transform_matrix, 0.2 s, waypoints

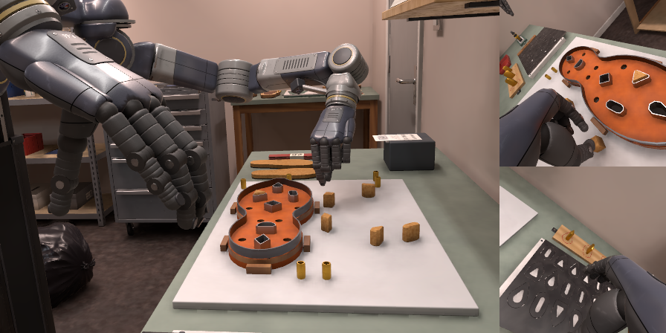R 418 -443 215, 0 0 -100, 100 0 0, 96, tips 15 -12 123, 21 106 124, 4 106 125, -13 107 122, -28 104 102. L 545 135 72, -1 0 -100, 26 97 0, 5, tips 16 -32 123, 16 -60 124, 6 -44 73, -10 -41 65, -21 -39 59. Base. Camera 593 -780 331, -20 95 -24, 98 20 -6
right matrix: 0.000 1.000 -0.003 0.418 1.000 0.000 0.002 -0.443 0.002 -0.003 -1.000 0.215; gripper: 0.096; thumb: 0.015 -0.012 0.123; index: 0.021 0.106 0.124; middle: 0.004 0.106 0.125; ring: -0.013 0.107 0.122; little: -0.028 0.104 0.102
left matrix: -0.965 0.260 -0.007 0.545 0.260 0.966 0.002 0.135 0.008 0.000 -1.000 0.072; gripper: 0.005; thumb: 0.016 -0.032 0.123; index: 0.016 -0.060 0.124; middle: 0.006 -0.044 0.073; ring: -0.010 -0.041 0.065; little: -0.021 -0.039 0.059
base: 0.000 0.000 0.000

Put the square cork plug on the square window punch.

right matrix: 0.000 1.000 -0.003 0.418 1.000 0.000 0.003 -0.443 0.003 -0.003 -1.000 0.215
left matrix: -0.967 0.256 -0.001 0.551 0.256 0.967 0.003 0.136 0.001 0.003 -1.000 0.064; gripper: 0.015; thumb: 0.015 -0.025 0.125; index: 0.015 -0.068 0.126; middle: 0.006 -0.044 0.074; ring: -0.010 -0.040 0.066
